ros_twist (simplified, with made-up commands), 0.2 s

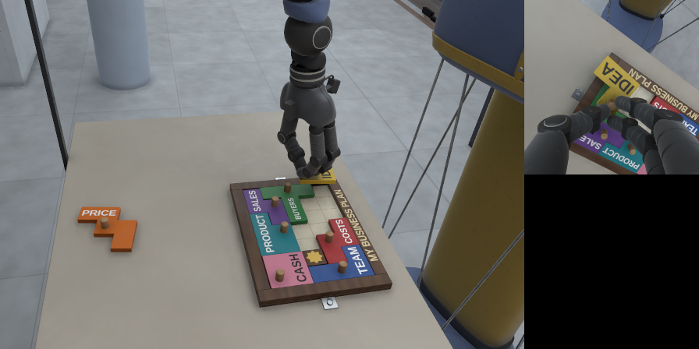R 501 -89 84, -8 6 -99, -25 97 8, 0, tips 0 -13 176, 15 14 179, -15 4 175. Camera 945 508 620, -40 -69 -61, -88 46 6

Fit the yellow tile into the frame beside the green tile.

twist: {linear: {x: 0.023, y: 0.103, z: -0.068}, angular: {x: 0.01, y: 0.05, z: 0.42}}
gripper: {position: 0.000}
thumb: {thumb_x: 0.000, thumb_y: 0.000, thumb_z: 0.000}
index: {index_x: 0.000, index_y: 0.000, index_z: 0.000}
middle: {middle_x: 0.000, middle_y: 0.000, middle_z: 0.000}
